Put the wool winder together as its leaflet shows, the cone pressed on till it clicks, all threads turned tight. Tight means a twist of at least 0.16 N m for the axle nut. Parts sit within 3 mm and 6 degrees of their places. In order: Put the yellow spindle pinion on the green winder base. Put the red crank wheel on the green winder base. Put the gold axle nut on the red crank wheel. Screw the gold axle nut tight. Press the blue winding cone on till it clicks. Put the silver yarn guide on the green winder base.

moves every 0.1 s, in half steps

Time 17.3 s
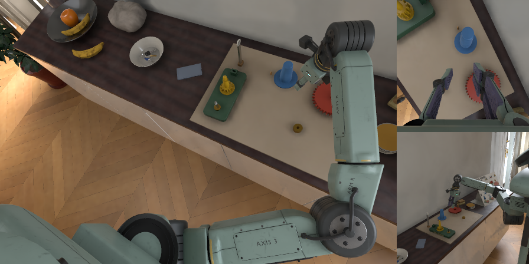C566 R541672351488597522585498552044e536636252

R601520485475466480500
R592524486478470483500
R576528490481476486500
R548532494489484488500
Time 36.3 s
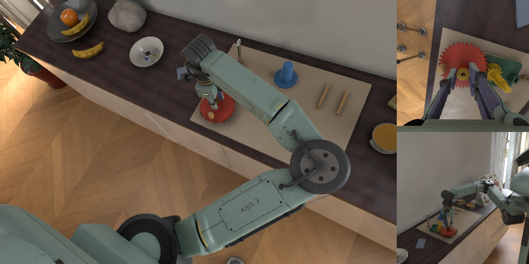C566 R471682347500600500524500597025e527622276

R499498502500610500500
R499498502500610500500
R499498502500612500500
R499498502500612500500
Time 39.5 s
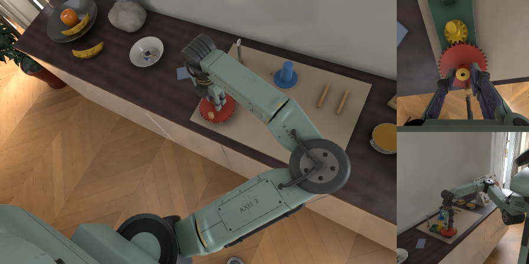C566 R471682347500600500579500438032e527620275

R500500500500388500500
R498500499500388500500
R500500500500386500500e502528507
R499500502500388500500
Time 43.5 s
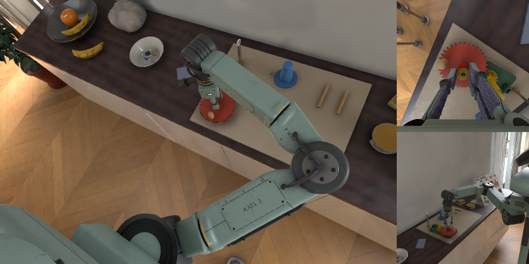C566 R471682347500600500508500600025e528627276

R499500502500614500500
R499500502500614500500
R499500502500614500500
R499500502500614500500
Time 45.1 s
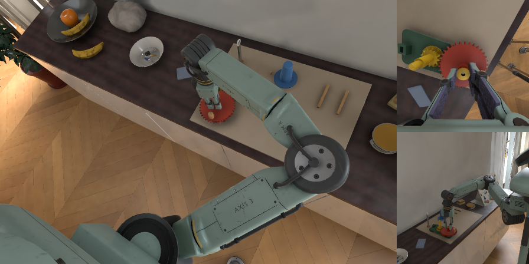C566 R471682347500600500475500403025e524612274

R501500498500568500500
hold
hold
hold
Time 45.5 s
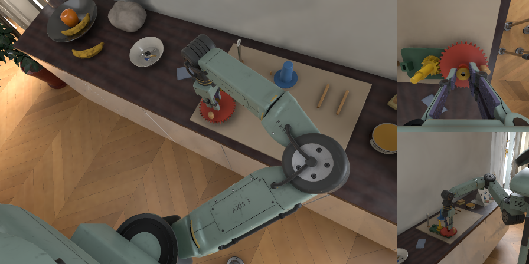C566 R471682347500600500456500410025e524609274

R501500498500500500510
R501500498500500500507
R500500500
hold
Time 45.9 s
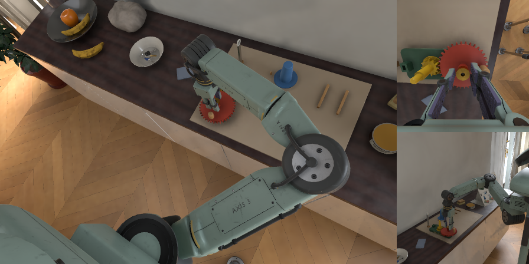C566 R471682347500600500456500410032e524609274

R500500500500474500500
R500500500500430500500e507524504
R500500500500400500500
R500502500500390500500
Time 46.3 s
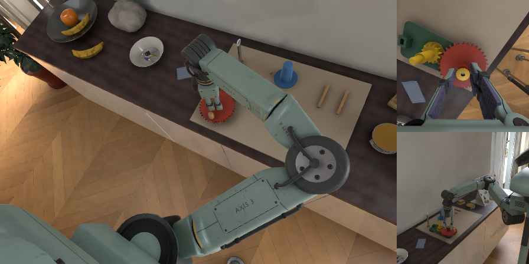C566 R471682347500600500508500400032e525613274

R500500500500388500500
R498500499500388500500e506532508
R497500501500388500500
R500500500501388498500
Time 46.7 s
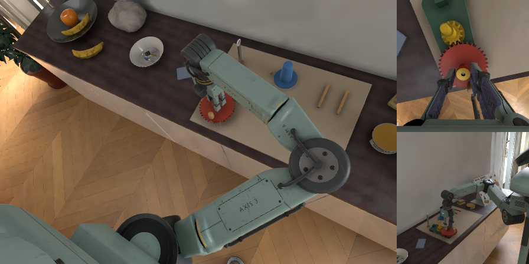C566 R471682347500600500578500438032e526620275

R500500500500388500500
R500500500500386500500
R500502500500388500500e505532504
R500500500500388500500
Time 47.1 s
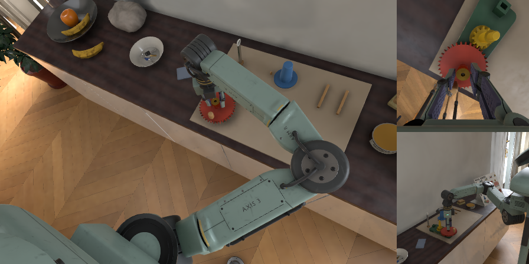C566 R471682347500600500599500517032e527625276

R500500500500390500500
R500500500500388500500
R500500500500388500500
R500500500500390500500
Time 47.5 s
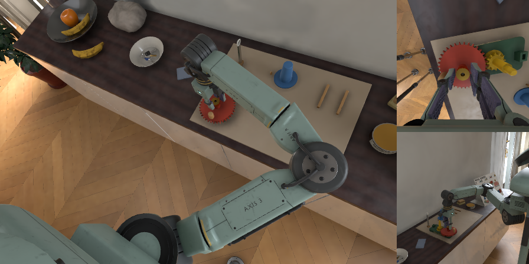C566 R471682347500600500563500577032e528629277

R500500500500388500500
R500500500500388500500
R500500500500388500500
R500502500500388500500
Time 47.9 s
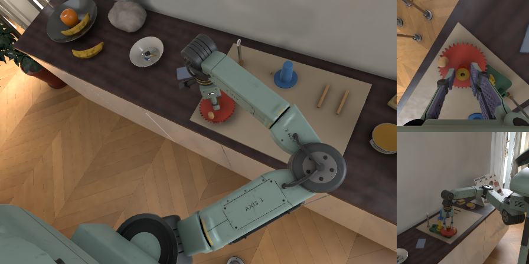C566 R471682347500600500486500599032e528633278

R500500500500388500500e498518506
R500500500500386500500
R500500500500386500500e501486496
R500500500500386500500
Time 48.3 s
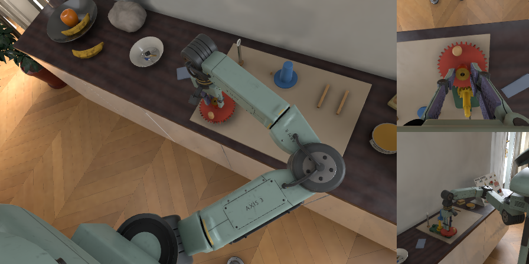C566 R471682347500600500412500548032e528634278

R500500500500388500500
R500502500500388500500
R500500500500412500500
R500500500500456500500
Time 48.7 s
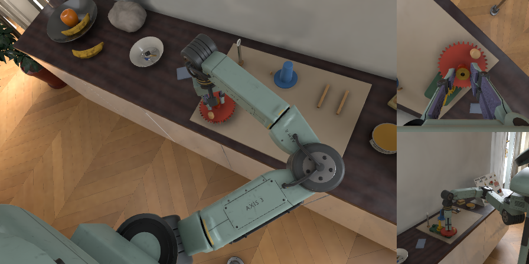C566 R471682347500600500402500480032e528635278

R500500500
hold
hold
R500500500500500500468
hold
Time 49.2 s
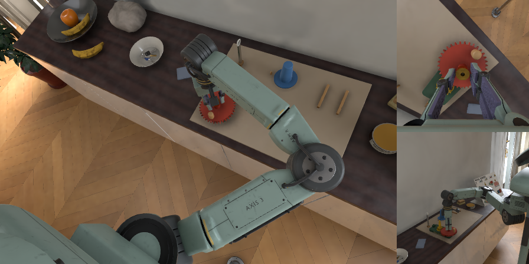C566 R471682347500600500402500479032e528635278

hold
hold
hold
hold
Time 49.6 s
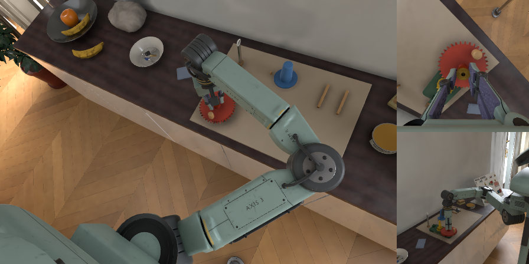C566 R472682347500600500402500479026e528635278

hold
hold
R498500499500524500500
R498500499500568500500
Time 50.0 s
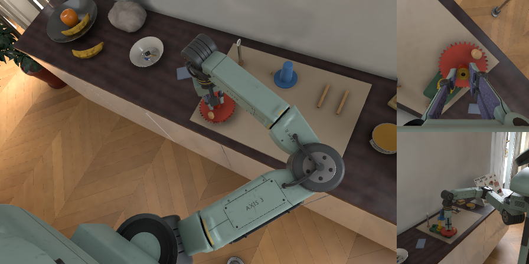C566 R472682347500600500401500485025e528635278

R498500499500602500500
R498500499500612500500
R498500499500614500500
R498500499500614500500
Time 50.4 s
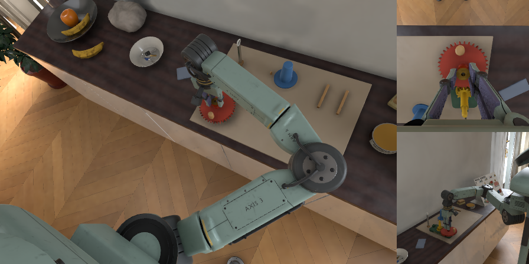C566 R472682347500600500419500558025e528632277

R497500501500614500500
R497500501500616500500
R497500501500614500500
R497500501500612500500
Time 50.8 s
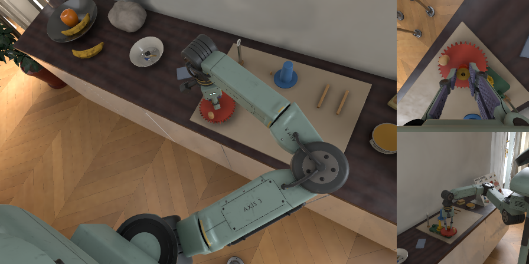C566 R472682347500600500478500597025e528627276

R499500502500614500500
R499500502500614500500
R499500502500614500500
R499500502500612500500
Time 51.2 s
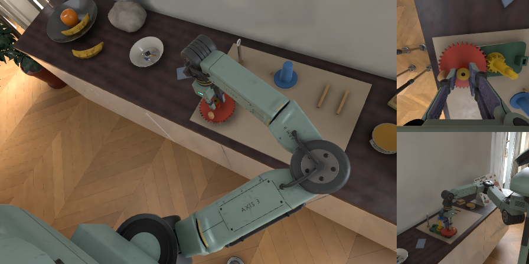C566 R471682347500600500565500576025e527622276

R499500502500614500500e494478500
R499500502500614500500
R501500503500614500500
R501500503500614500500
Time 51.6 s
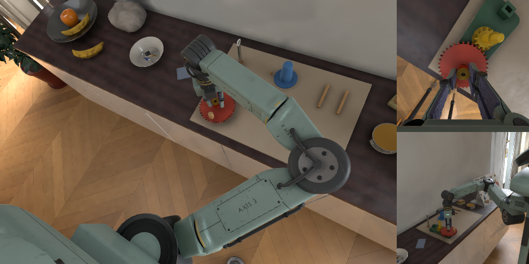C566 R471682347500600500599500514025e526617275

R501500503500614500500
R502500501500614500500
R502500501500612500500e498496499
R502500501500612500500e502508501
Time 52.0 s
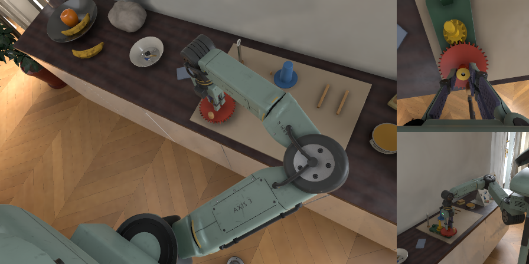C566 R471682347500600500569500428025e524612275

R502500501500610500500e498496499
R502500501500612500500e501506503
R500500500500614500500e501506503
R501500498500612500500
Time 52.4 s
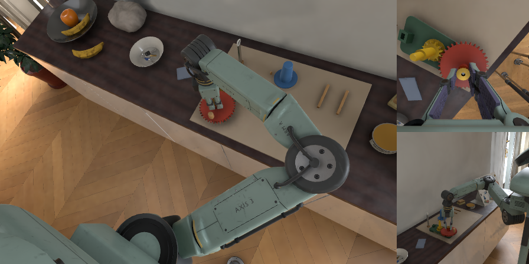C566 R471682347500600500495500400025e525613275

R501500498500588500500
R501500498498544499500
R501500498498512499500
hold
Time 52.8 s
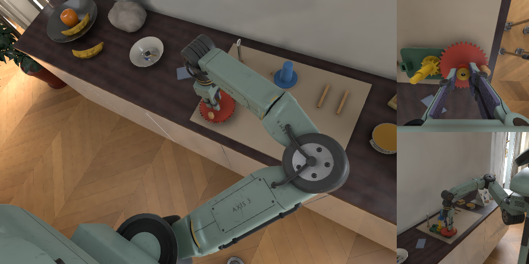C566 R471682347500600500456500410025e524610274

R501500498500500500500
hold
hold
R501500498498500499510
R501500498498500499507
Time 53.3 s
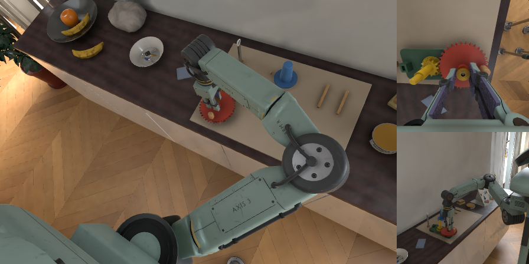C566 R471683347500600500455499411030e524610274

hold
hold
R499500502500474500500
R499500502502430501500
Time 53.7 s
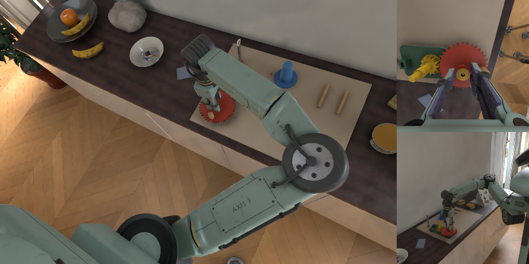C566 R471682347500600500468500405033e524610275

R500500500502398501500
R501500498500388500500
R500500500500386500500e509534505
R499500502500388500500
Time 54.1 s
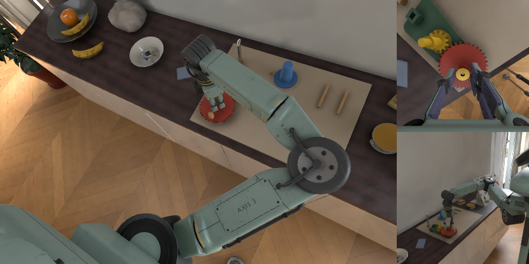C566 R471682347500600500537500407033e526616275

R499500502500386500500
R498500499500388500500
R498500499500388500500
R500500500500388500500
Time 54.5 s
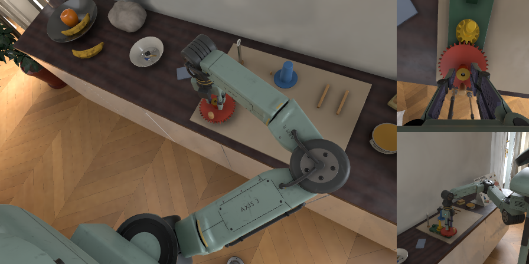C566 R471682347500600500597500475033e527622276

R500500500500388500500e502528507
R500502500500388500500
R500500500500388500500
R500500500500388500500
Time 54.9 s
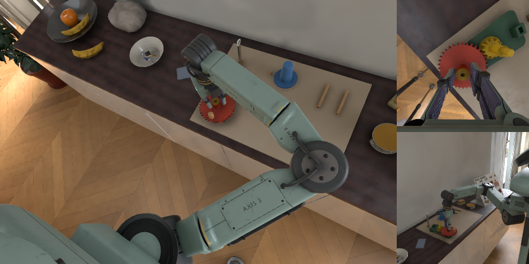C566 R471682347500600500584500554033e528627277

R500500500500386500500
R500500500500386500500
R500500500500388500500
R500500500500388500500
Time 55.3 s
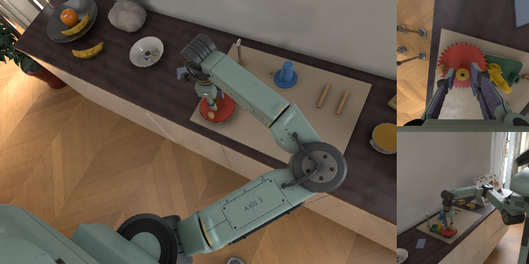C566 R471682347500600500516500599033e528631277

R500500500500390500500
R500500500500388500500e501520503
R500500500500386500500
R500500500500386500500
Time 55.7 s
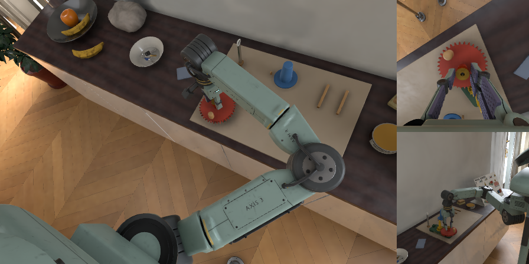C566 R471682347500600500448500585033e528635278

R500502500500386500500e501494498
R500500500500388500500e502482494
R500500500500386500500
R500500500500388500500
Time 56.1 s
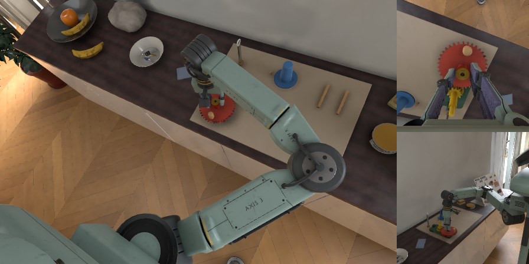C566 R471682347500600500400500509033e528633278

R500500500500412500500
R500500500500456500500
R500500500500488500500
hold
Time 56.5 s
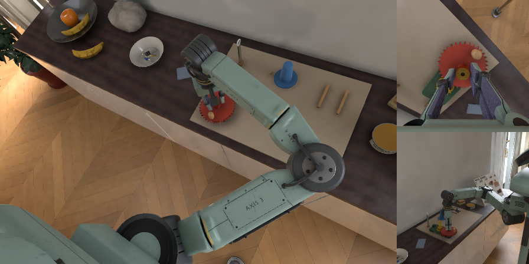C566 R471682347500600500402500478033e528635278

hold
R500500500500502500467
hold
hold
hold
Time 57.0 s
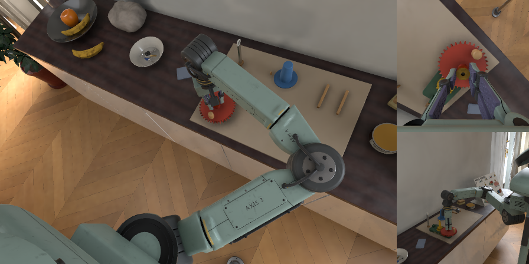C566 R471682347500600500402500479026e528635278

hold
hold
hold
hold
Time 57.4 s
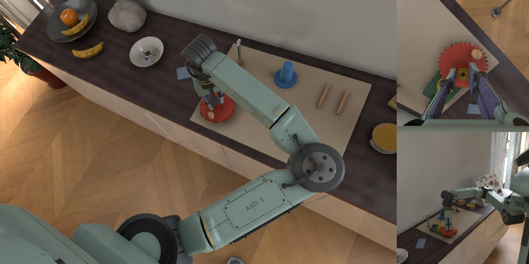C566 R471682347500600500402500479026e528635278

R498500499500524500500
R498500499500568500500
R498500499500602500500
R498500499500612500500
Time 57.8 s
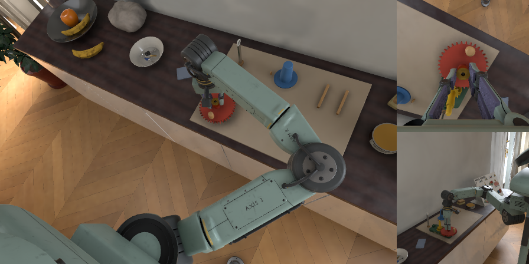C566 R472682347500600500402500520025e528633278

R498500499500616500500
R498500499500614500500
R498500499500612500500
R497500501500614500500
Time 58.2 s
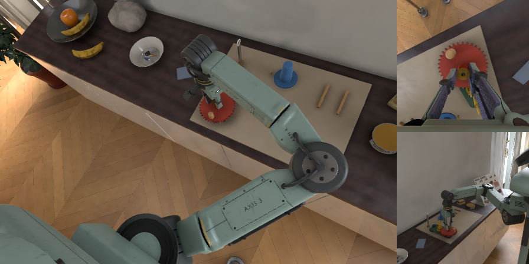C566 R472682347500600500448500586025e528629277

R497500501500616500500
R499500502500614500500
R499500502500614500500e499484497
R499500502500612500500
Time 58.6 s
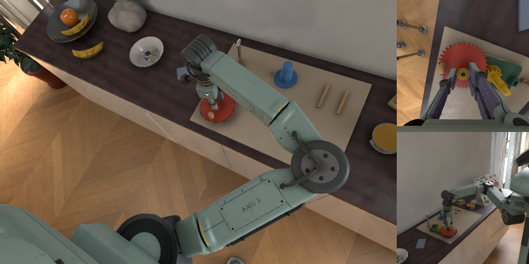C566 R471683347500600500529501596025e527625276

R499500502500614500500
R499500502501616498500
R499500502501614498500
R499500502500614500500
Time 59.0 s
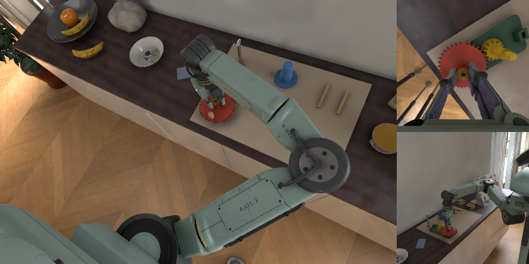C566 R471683347500600499590500543025e526619276

R501500503502612501500
R501500503501614498500
R502500501501614498500
R502500501500612500500e493478496
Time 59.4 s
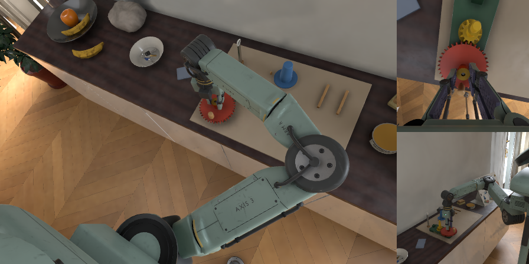C566 R471683347500600499596500472025e525613275

R502500501500612500500e502508501
R500500500501614498500
R500500500501612498500e496488499
R500500500500614500500e502506501
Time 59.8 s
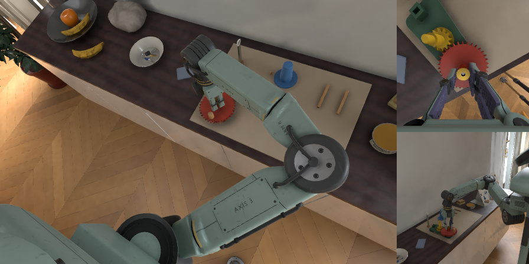C566 R471683347500600500535500406025e524612275

R500500500500612500500
R500500500500614500500e494482498
R500500500500588500500
R500500500500544500500
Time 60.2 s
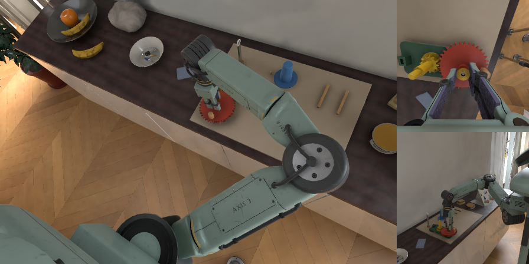C566 R471683347500600500461500408025e524610274

hold
hold
R500500500500500500510
R500500500500500500507
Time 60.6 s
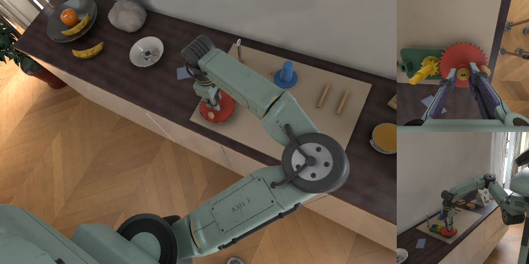C566 R471683347500600500456500410026e523609274

hold
hold
R500500500500492500500
R500500500500454500500
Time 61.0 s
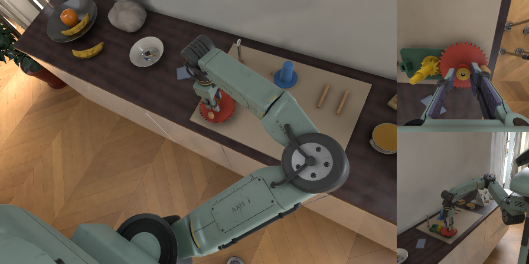C566 R471683347500600500458500409033e523610274

R500500500500416500500
R500500500500396500500
R500500500500390500500e511536504
R500500500500392500500
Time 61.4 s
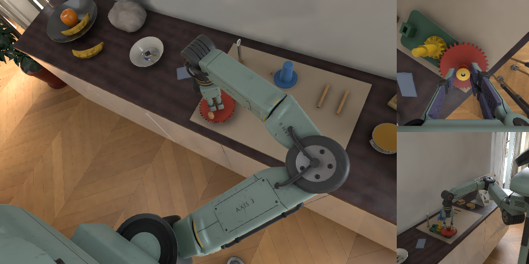C566 R471683347500600500516500401033e525615275

R500502500500392500500
R500500500500392500500
R500500500500390500500
R500500500500392500500
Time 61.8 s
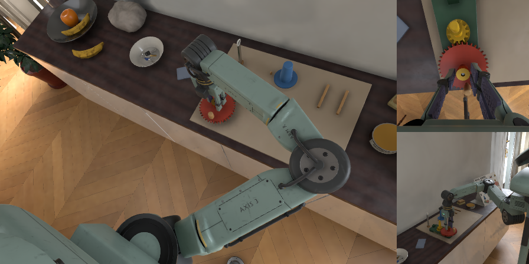C566 R471683347500600500587500451033e527621276

R498500499500392500500
R498500499500392500500e502528507
R500502500500392500500
R502502501500394500500
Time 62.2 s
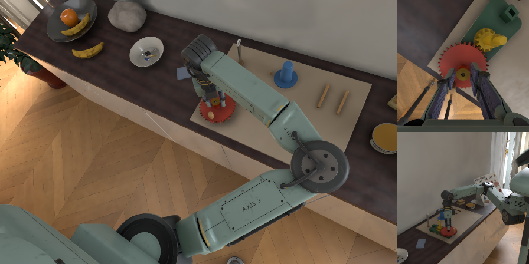C566 R471683347500600500596500528033e527627276

R500500500500392500500
R500500500500390500500
R500500500500392500500
R500500500500392500500
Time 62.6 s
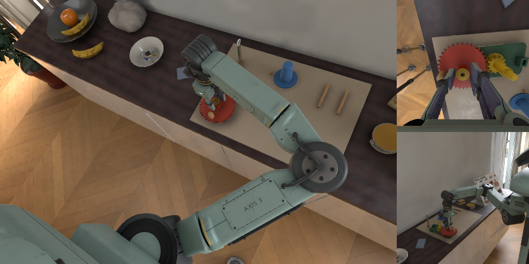C566 R471683347500600500547500588033e528630277

R500500500500390500500
R500500500500392500500
R500500500500392500500
R500500500500392500500e501522503
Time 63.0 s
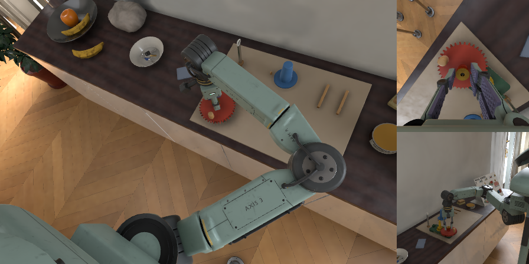C566 R471683347500600500469500595033e528633278

R500500500500392500500
R500500500500390500500
R500500500500390500500e502480494
R500500500500392500500
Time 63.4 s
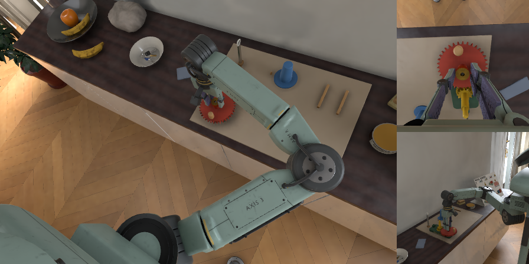C566 R471683347500600500415500552033e528634278

R500500500500392500500
R500500500500392500500
R500500500500398500500
R500500500500434500500
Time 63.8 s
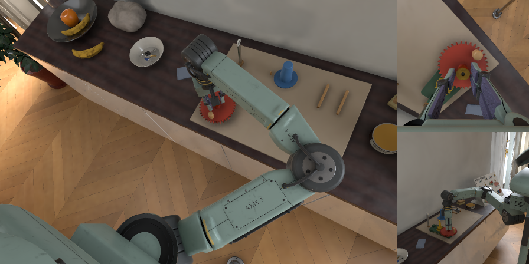C566 R471683347500600500405500468033e528635278

R500500500
R500500500500496500500
hold
hold
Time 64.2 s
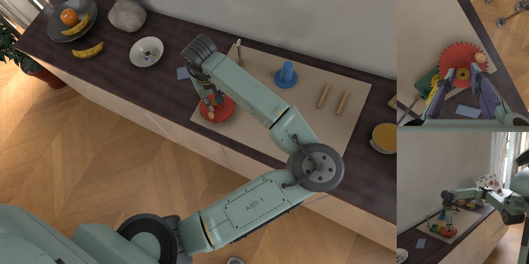C566 R471683347500600500409500458033e528636278

R500500500500502500468
hold
hold
hold
